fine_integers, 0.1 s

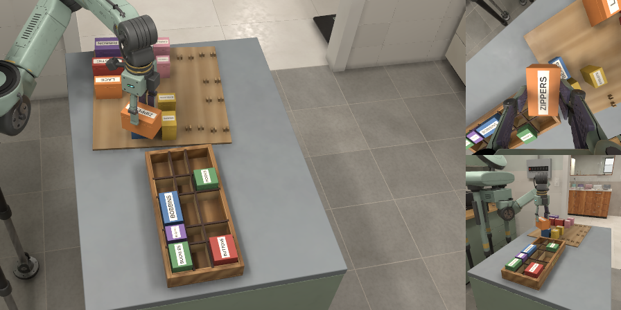R 565 -64 1034, -1 0 -100, 59 81 0, 53. Base. Camera 462 -1129 2136, 21 61 -76, 97 -23 8
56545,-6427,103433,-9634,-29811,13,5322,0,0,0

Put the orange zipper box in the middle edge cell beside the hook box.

60059,-12763,103333,-13243,-28516,75,4538,-2,5,0
